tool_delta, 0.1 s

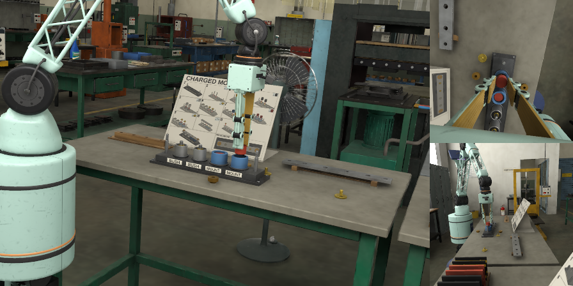R 112 357 1580, 0 100 0, -44 0 -90, 35. Base. Camera 481, 2 23 97, 100 -8 0

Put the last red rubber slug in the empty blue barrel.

R500500501500500500492 B500500500
